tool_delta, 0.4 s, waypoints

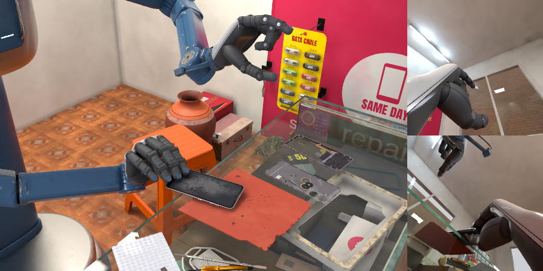R -48 590 784, 58 -9 -81, -5 -100 8, 1, tips 21 55 176, 28 77 178, 6 76 178, -17 74 173, -39 75 155. L 173 353 938, 71 8 -70, -22 97 -12, 61, tips 21 -10 177, 21 -122 178, 9 -62 106, -14 -57 94, -31 -55 85. Camera 603, 0 53 85, 100 -1 0

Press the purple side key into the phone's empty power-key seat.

R500492499510500500499t500526490i500483493m501494497r500497499l500501500 L500500500500500500499t500501500i500500500m500500499r500500499l500499499
